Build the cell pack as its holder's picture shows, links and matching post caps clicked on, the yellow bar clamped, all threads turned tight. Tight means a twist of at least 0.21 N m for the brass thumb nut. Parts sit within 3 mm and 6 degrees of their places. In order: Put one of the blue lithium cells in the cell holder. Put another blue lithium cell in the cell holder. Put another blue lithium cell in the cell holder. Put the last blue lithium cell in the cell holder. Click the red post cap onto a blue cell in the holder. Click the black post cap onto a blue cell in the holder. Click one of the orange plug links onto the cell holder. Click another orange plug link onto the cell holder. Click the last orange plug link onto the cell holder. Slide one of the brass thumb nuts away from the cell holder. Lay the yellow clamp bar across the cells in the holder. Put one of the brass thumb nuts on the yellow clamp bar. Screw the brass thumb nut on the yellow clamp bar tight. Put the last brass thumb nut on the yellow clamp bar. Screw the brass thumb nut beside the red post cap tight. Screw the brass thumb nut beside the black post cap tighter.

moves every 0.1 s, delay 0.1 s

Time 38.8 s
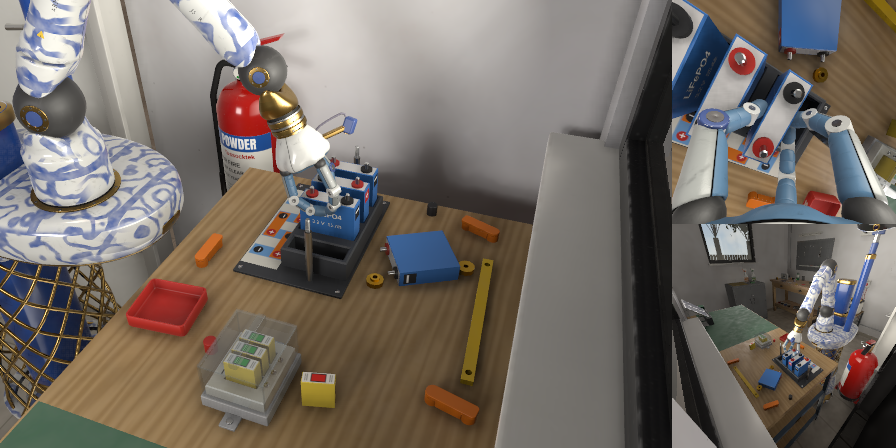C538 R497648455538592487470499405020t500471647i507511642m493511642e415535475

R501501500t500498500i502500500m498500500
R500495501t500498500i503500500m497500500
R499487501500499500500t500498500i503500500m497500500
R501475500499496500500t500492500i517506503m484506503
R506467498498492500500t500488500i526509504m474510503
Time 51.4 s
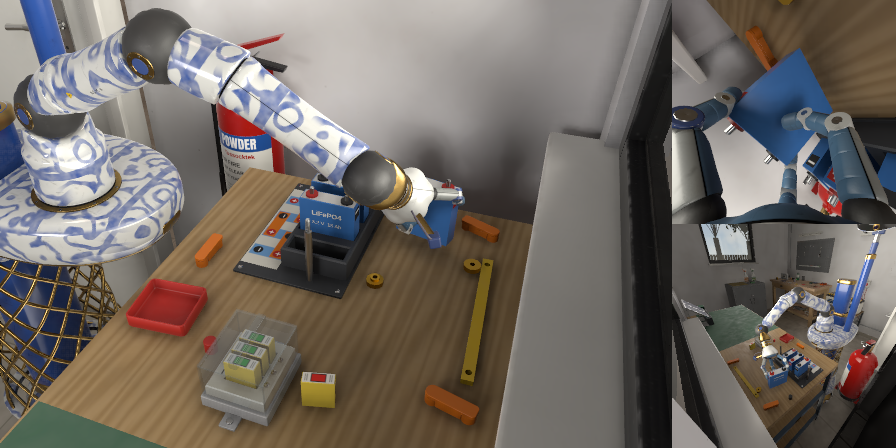C538 R539650459542563565409534526067t500441646i505503635m454539646e444572440

hold
hold
R500502500501500498500
R500506501503500497500
R500509501503500497500
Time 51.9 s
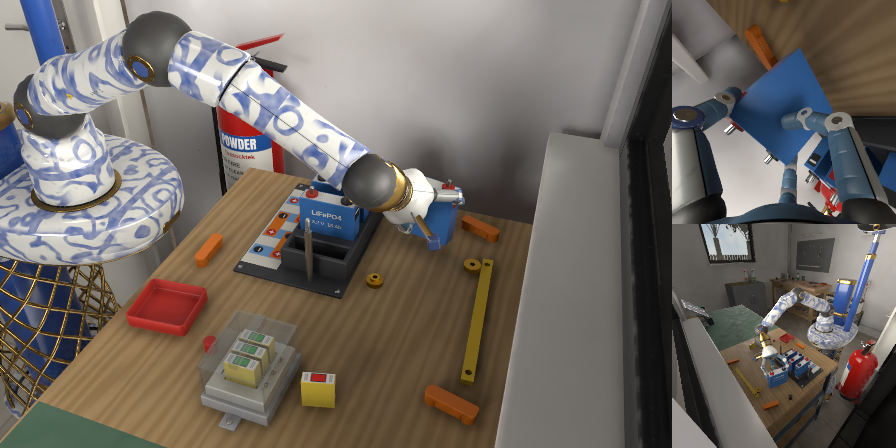C538 R539650459542562566410533527067t500441646i505503635m454539646e444573439

R501510500503500497500
R500509500
R500508500
R500504500
R500502500
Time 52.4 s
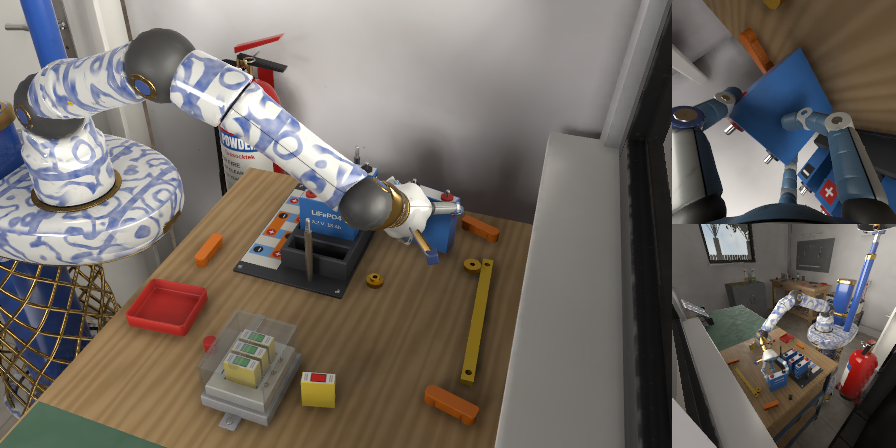C538 R540656459544558568411535528067t500441646i505503635m454540646e445578436

R499501500
R499501500
hold
hold
R499501501499500500500t501521499m525470495
Rt500501500m500500501
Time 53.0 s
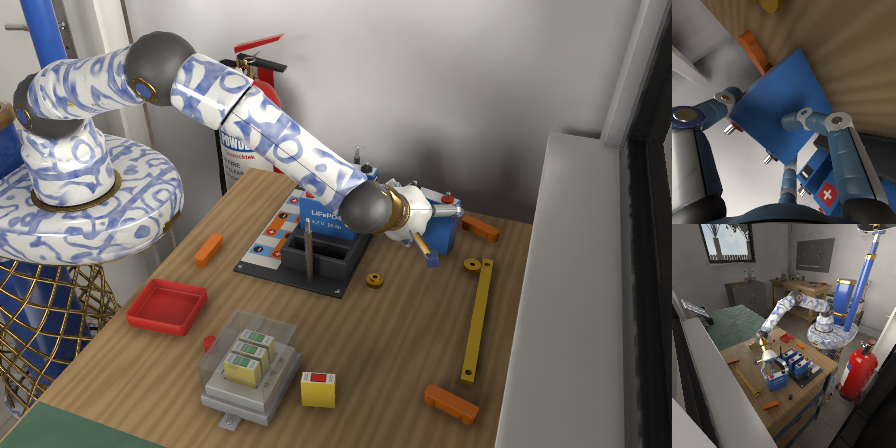C538 R540656459545557569411535528068t500441646i505503635m454539646e445578436

R499500501498500501500t500499500i501501500m500501500
R499500501498500502500i502501500m498501500
R499499502497500502500t500499500i503501501m498501500
R499498501495499503500i504502502m497500500
R499498500493499504500t500495500i518510507m491500500
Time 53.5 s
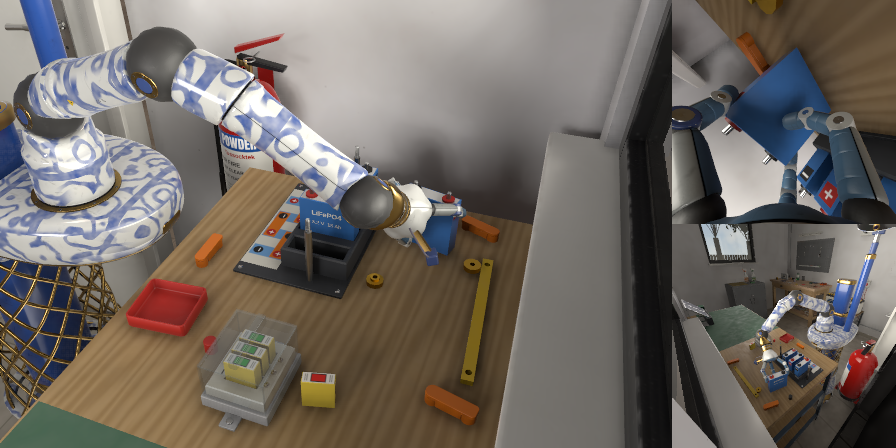C538 R540656459544560567410534528073t500436646i506504635m452541646e445577438

R499498500493500504500t500490500i531518510m485500500
R499498501493500505500t500484499i540523509m482501500
R500497500493500505500t500482498i541524505m485502500
R500497500493500504500t500490500i533519501m492501500
R499498500494500504500t500498501m497500500
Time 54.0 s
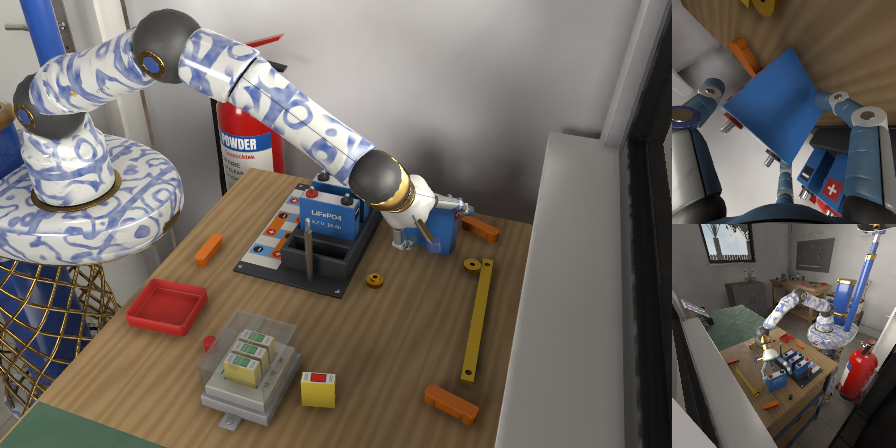C538 R539656459538571559408530524127t500419645i547527647m432542646e446573444

R500497500495500504500t500503502
R500498500495500503500t500504501
R500498500496500503500t500504501i502501500m500499500
R499499500496500502500t500504500m501498500
Rt500503500m502498500
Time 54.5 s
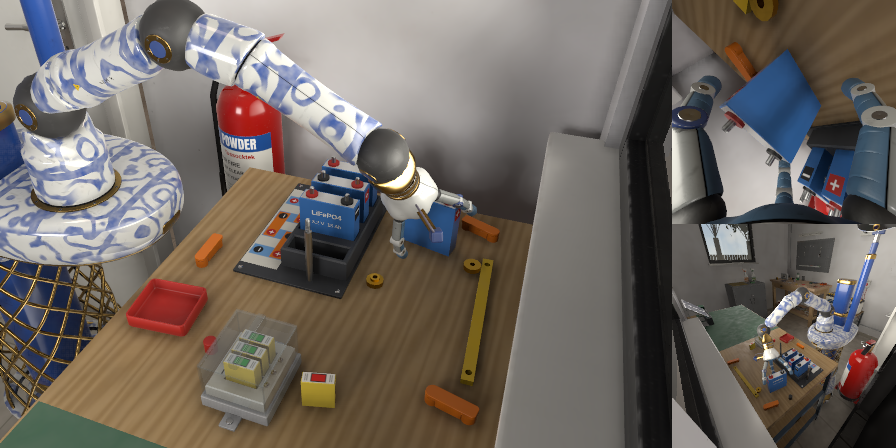C538 R539655458533579552406526521142t500419646i567539647m429542646e447571449

R500500500499500501500m503498500
R500499500499500501500
R500499500499500501500
R499495499
R498490497
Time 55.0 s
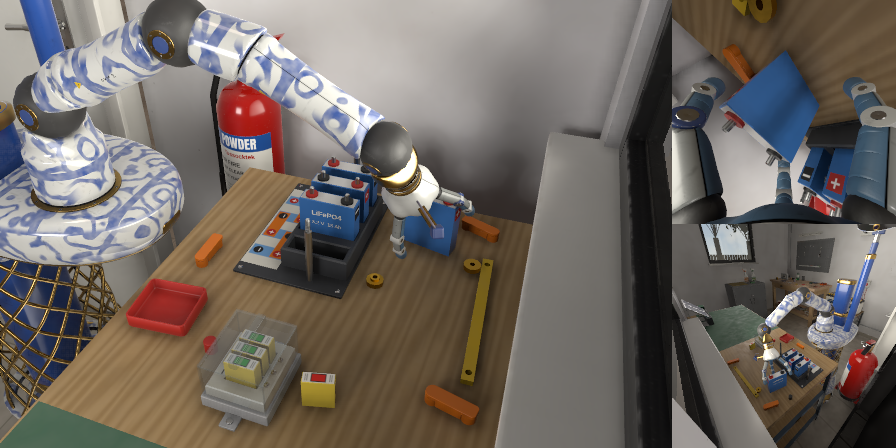C538 R539655458532581549405525520140t500422646i568539647m433539646e448570450

R497481495499500497500
R496474495498501495500
R496474496498502494500
R497479498498502494500
R498488499
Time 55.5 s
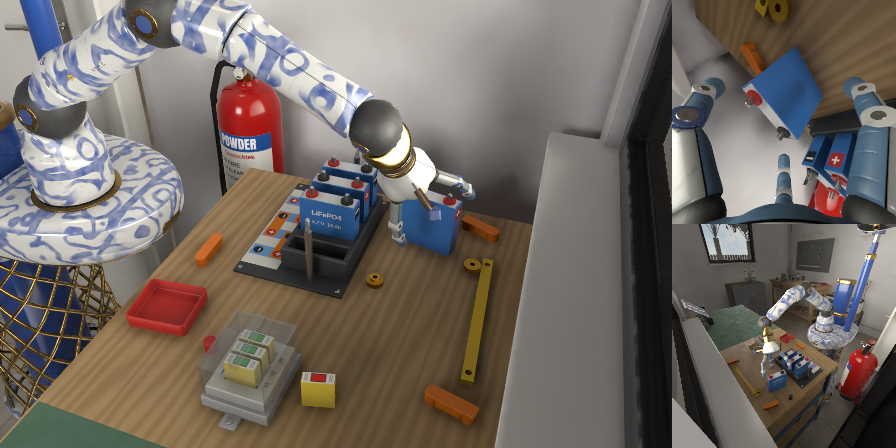C538 R538645456538580547407531521140t500422646i568539647m433539646e443563451

hold
R500500500500500500500
hold
Rt500503500i498499500m503498500
R500499500498499500500t500508500i493496500m508496500
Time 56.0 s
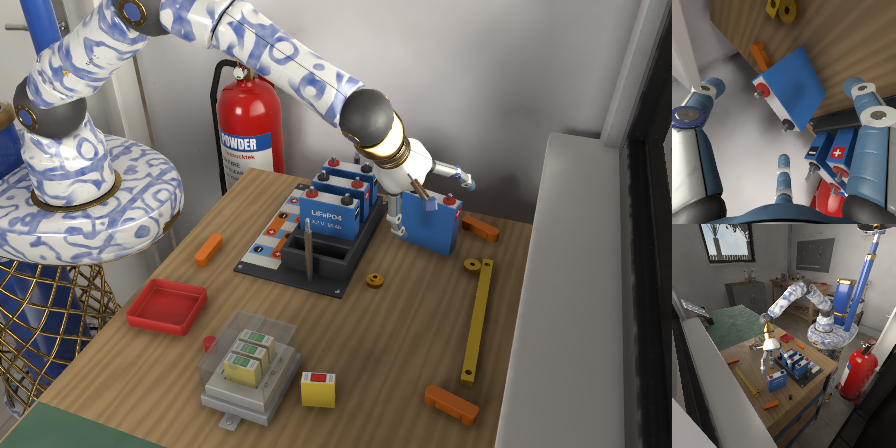C538 R537642456541579546409535522139t500422646i568539647m433539646e440560451

R500498501496498499500t500512500i490494500m511494500
R500496502493496498500t500510500i490494500m510494500
R500495503491493497500t500507500i490494500m510494500
R500494503488491496500t500505500i490494500m511494500
R501493504485490496500t500505500i490494500m511494500
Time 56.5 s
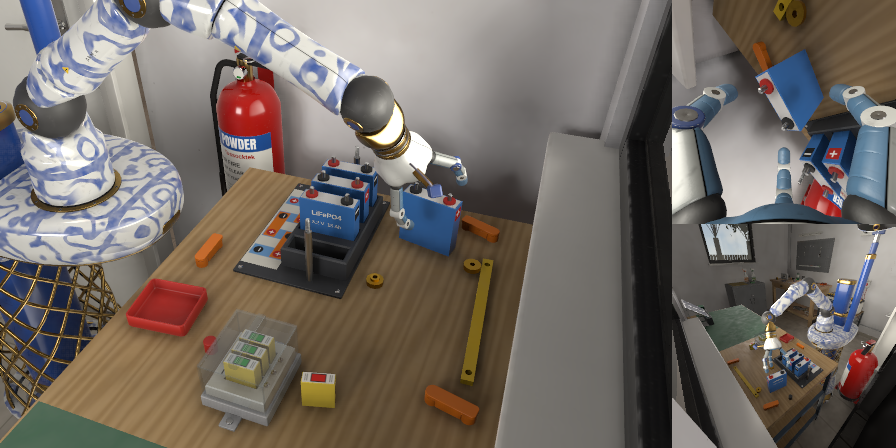C538 R537640457540582540409540510108t500436647i554531647m447530647e440558454

R500492504484490497500t500506500i490494500m511494500
R500493505484489497500t500507500i490494500m510494500
R500493505484488498500t500508500i490494500m510494500
R501492505484489498500t500509500i491495500m504497500
R501493504484489499500t500509500i496498500m504498500
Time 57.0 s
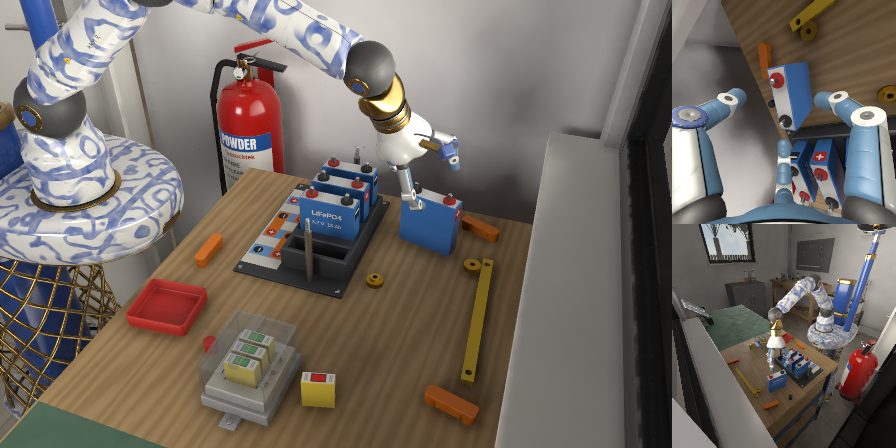C538 R537637458539589523413544479078t500446647i539522647m463522647e438553461

R500494504484488499500t500510500i497498500m502499500
R500495504484488500500t500503500i495497499m505497499
R500495505485488500500t500513497i480489494m519489494
R500496505485488500500t500504500i499500500m500499500
R500497504485488501500t500511498i492495498m508495498
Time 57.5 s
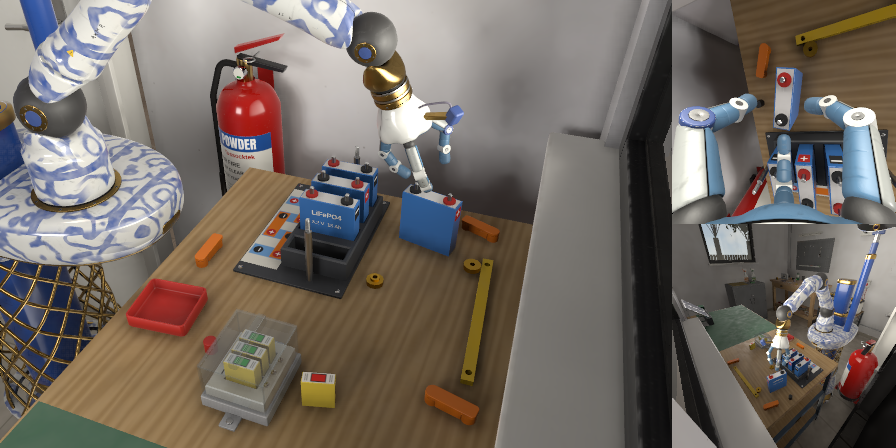C538 R538634460538592506422535449050t500461645i526515644m474515644e437551470

R501498504484488502500t500498502i510506503m490506503
R501498505484488502500t500498501i507504501
R500498505485488503500
R500497505486489503500t500498500e501501511
R500498504487490503500e501501509
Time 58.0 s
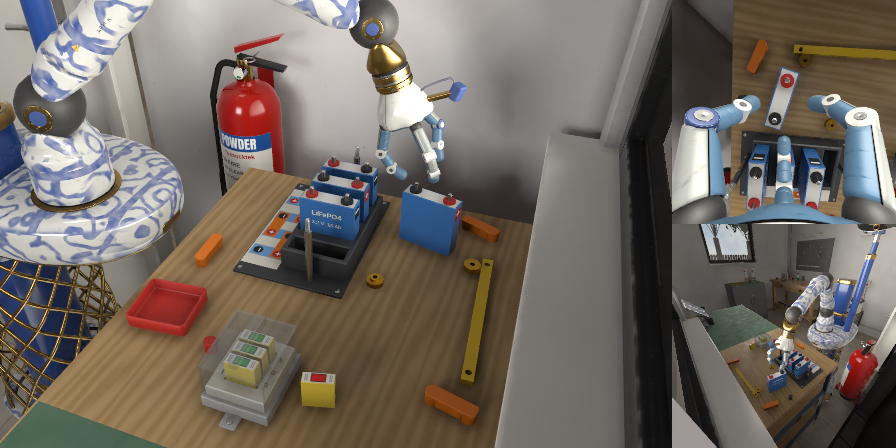C538 R538632462535593488435515425062t500461647i534519646m466520647e438550478

R500499503489492503500
R500499502492494502500
R500499501495496501500
hold
R500500500
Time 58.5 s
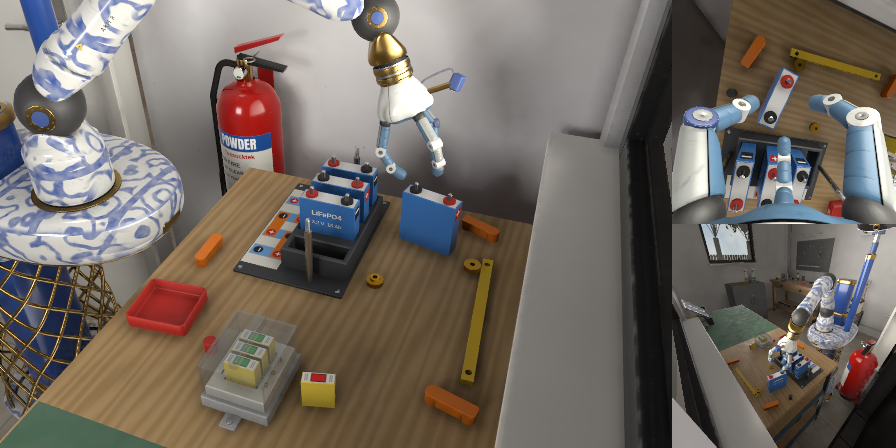C538 R538632463534591478445501417064t500460646i535520646m465520647e438551481

hold
hold
R501508498
R503517495500499501500
R506527493
R506533493500499500500
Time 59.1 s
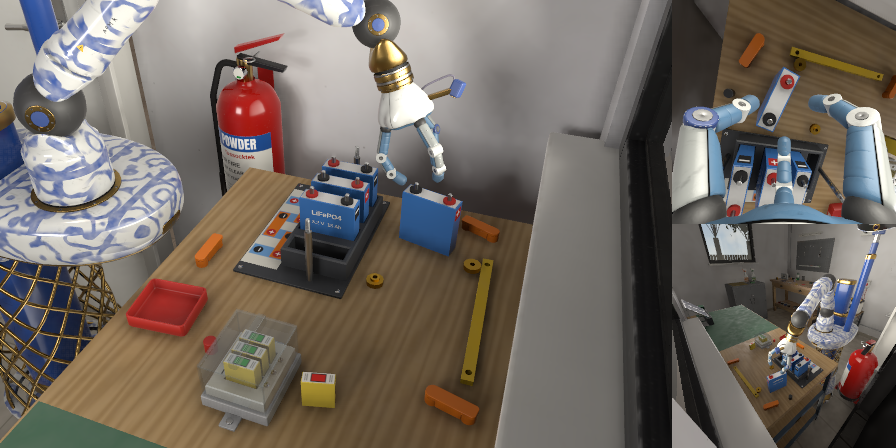C538 R538635462534591478445500416064t500460646i535520646m465520647e440552481

R505531495
R504525497
R502516498
R501508499
R500503499
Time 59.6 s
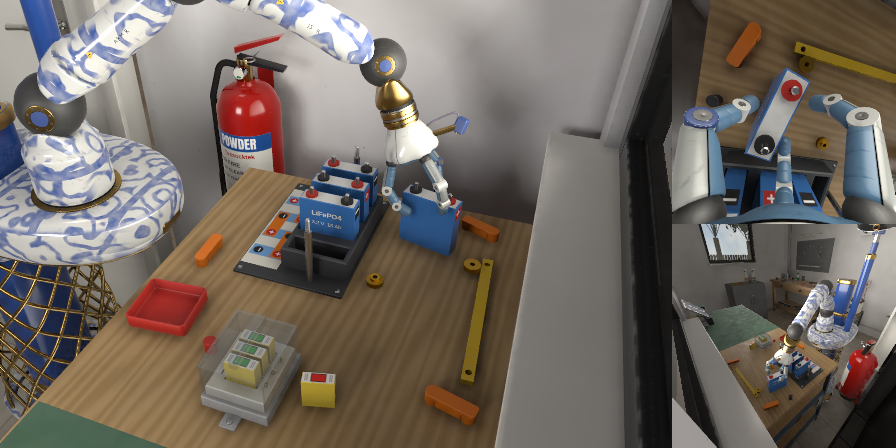C538 R541650459534591478446500416064t500460646i535520646m465520647e445559480

hold
hold
hold
Rt500505500i496497500m505497500
Rt500511500i491495500m510494500
Rt500512500i490494500m511494500
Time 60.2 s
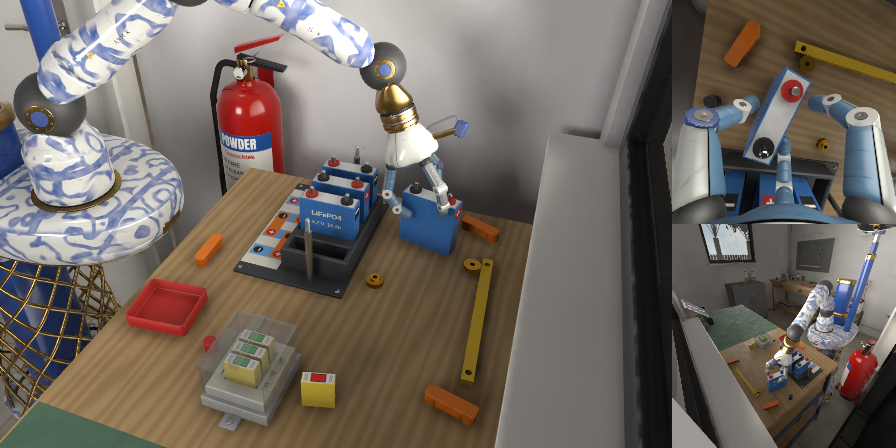C538 R541650459534591478446500416059t500462647i533519646m467519647e446559480

Rt500512500i490494500m511494500
Rt500498500i490494500m511494500
Rt500499499m501499499
Rt500514495i488492494m512491493
Rt500528489i476486484m525485483
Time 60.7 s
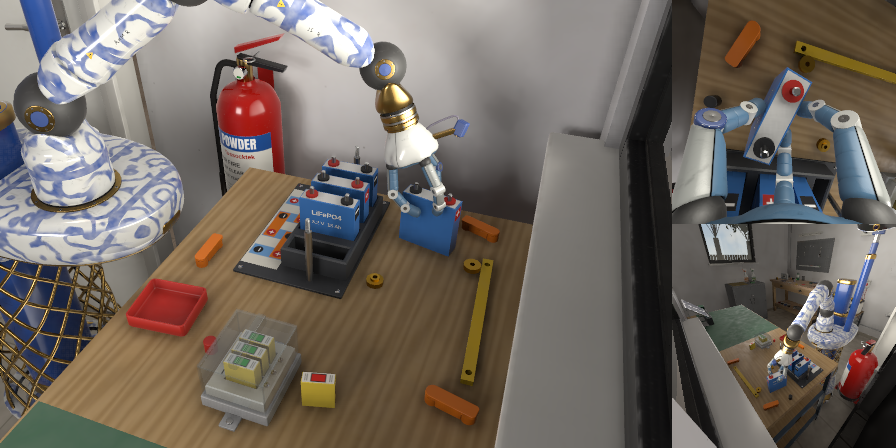C538 R541650459534591478446500416036t500468647i520511647m480512647e446559480

Rt500535482i469481474m533480474
Ri475481479m526480479
R499497500t500536481i485480486m516480486
R499494500t500535482i487479487m514479487
R499487500i487478487m513478487
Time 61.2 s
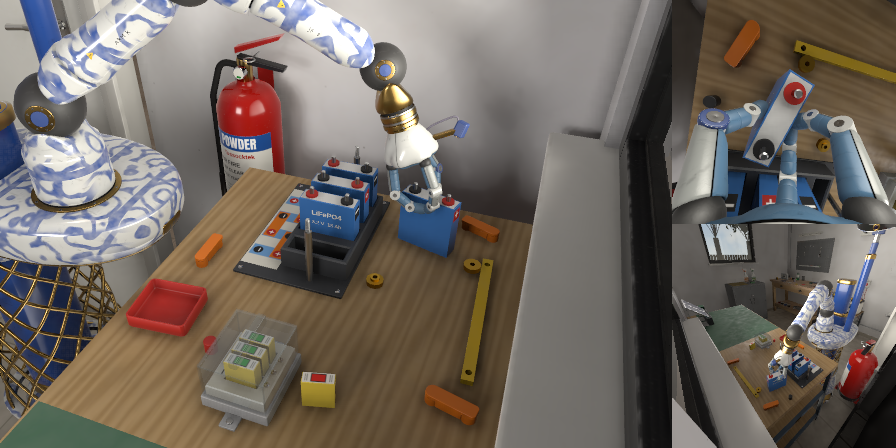C538 R541650459534592478446500416020t500472646i506512640m495512640e446559480

R497477500500499500500
R492465498t500535481i488477486m512477486
R486456496500498500500
R479451493500497500500i490477487m511477487
R473448492500497500500
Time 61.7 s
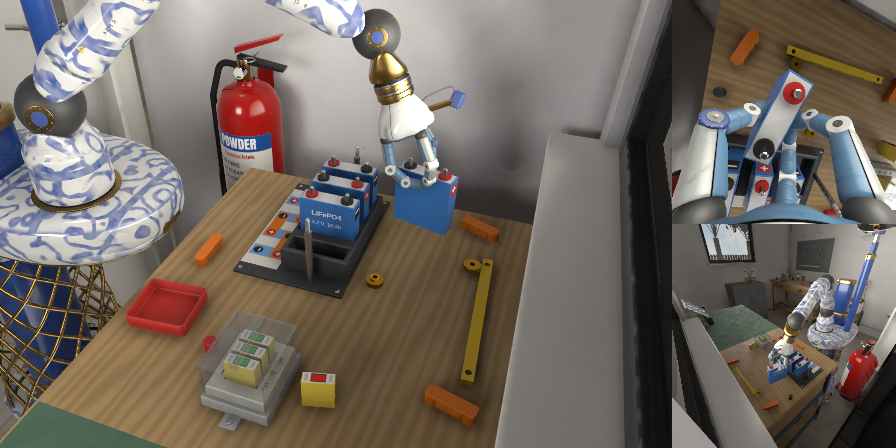C538 R537635458534591479448500415020t500472647i506511641m494511641e440552479

R468451490500496500500t500536480i491476487m510477487
R463457489500495500500
R457466486500495500500i492476488m509476488
R452476485500494501500
R449488484500493501500t500536479i494475488m507476488
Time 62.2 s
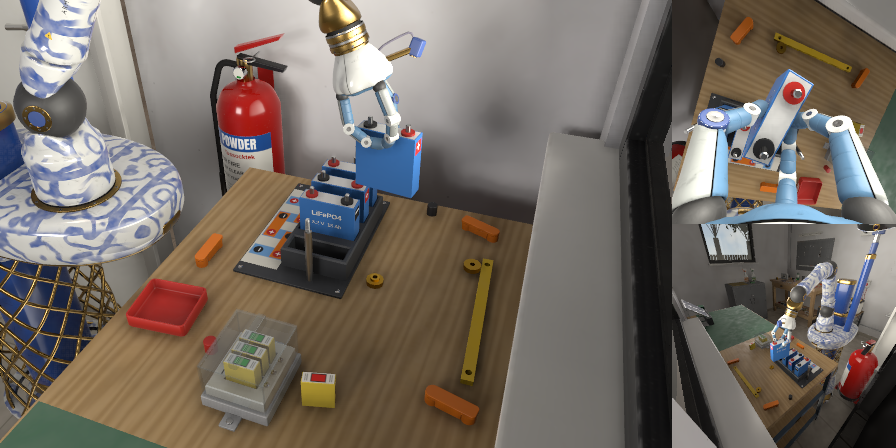C538 R518613451537591482455500411020t500472647i506511641m494511641e419537476

R447499483500493501500
R452510485500494501500i495475489m506476489
R462521488500495501500
R475529492t500535482i481482482m519481481
R486532495500499500500
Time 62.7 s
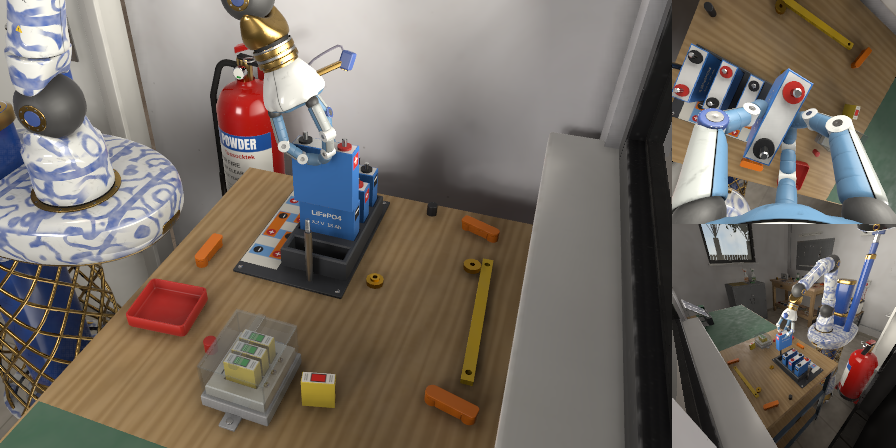C538 R495618444538591486465500406020t500471647i507511641m494511641e399530475

R494528498
R497521500
R499512500
R499505500
hold
